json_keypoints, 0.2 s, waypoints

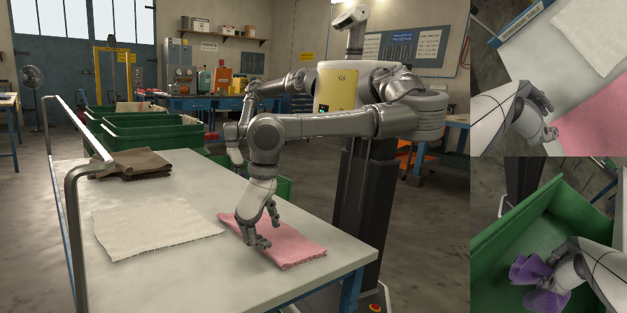R 358 -413 727, 7 -41 -91, -14 90 -42, 10, tips 17 39 135, 24 65 135, 6 65 135, -11 61 131. L 647 426 893, -59 -10 -80, -79 -13 60, 31, tips 15 -27 134, 25 -74 135, 7 -74 135, -11 -75 131. Base. Camera 983 970 1236, -40 -88 -26, -91 40 4
{"right": {"points": [350.2, -364.1, 835.7, 360.4, -426.8, 732.8, 356.1, -399.8, 720.4], "thumb": [16.6, 38.9, 134.7], "index": [24.4, 64.8, 135.3], "middle": [6.1, 65.5, 135.0], "ring": [-11.1, 61.1, 131.4]}, "left": {"points": [718.6, 438.7, 988.8, 627.2, 423.1, 908.4, 667.3, 429.9, 877.7], "thumb": [14.7, -27.2, 134.4], "index": [24.7, -74.3, 135.5], "middle": [6.7, -74.4, 135.2], "ring": [-11.2, -75.2, 131.3]}, "base": [0.0, 0.0, 0.000]}

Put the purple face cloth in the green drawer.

{"right": {"points": [347.3, -347.0, 831.2, 357.1, -407.2, 727.4, 354.2, -389.4, 718.7], "thumb": [18.6, 55.6, 129.4], "index": [23.2, 55.6, 132.1], "middle": [6.1, 62.3, 133.8], "ring": [-11.0, 59.8, 130.9]}, "left": {"points": [718.7, 438.7, 988.8, 627.4, 423.0, 908.4, 667.2, 429.7, 877.8], "thumb": [14.9, -27.6, 134.7], "index": [24.7, -74.4, 135.3], "ring": [-11.2, -75.3, 131.2]}, "base": [0.0, -0.2, 0.000]}
